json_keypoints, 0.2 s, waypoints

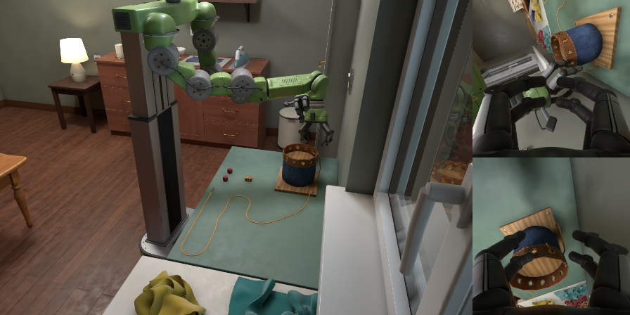R 672 -16 953, 12 -23 -96, 96 -21 17, 73, tips 18 -48 146, 18 40 143, -18 36 138, -18 -37 139. L 595 75 1029, 22 -94 -25, 29 30 -91, 13, tips 18 15 131, 18 -15 131, -18 -15 131, -18 15 131. Base. Camera 802 -1394 1638, -29 82 -49, 94 33 0
{"right": {"points": [657.5, 12.0, 1068.9, 627.4, -6.3, 945.2, 716.4, -26.0, 961.0], "thumb": [18.4, -48.0, 146.4], "index": [18.4, 40.5, 142.9], "middle": [-18.4, 36.3, 138.2], "ring": [-18.4, -37.2, 139.3]}, "left": {"points": [568.7, 188.2, 1058.4, 600.2, 80.1, 1013.6, 590.6, 69.9, 1044.0], "thumb": [18.3, 14.6, 130.7], "index": [18.4, -14.8, 130.8], "middle": [-18.4, -14.7, 130.7], "ring": [-18.4, 15.2, 130.8]}, "base": [0.0, 0.0, 0.000]}

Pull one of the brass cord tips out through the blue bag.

{"right": {"points": [657.0, 17.4, 1061.3, 634.7, -9.1, 940.5, 706.7, -23.3, 953.3], "thumb": [18.4, -39.1, 140.4], "index": [18.4, 29.0, 130.7], "middle": [-18.4, 25.4, 130.8], "ring": [-18.4, -26.7, 130.8]}, "left": {"points": [568.7, 188.2, 1058.4, 600.3, 80.1, 1013.6, 590.6, 69.8, 1044.2], "thumb": [18.3, 14.8, 131.0], "index": [18.4, -15.0, 130.9], "middle": [-18.4, -14.9, 130.9], "ring": [-18.4, 15.4, 130.9]}}
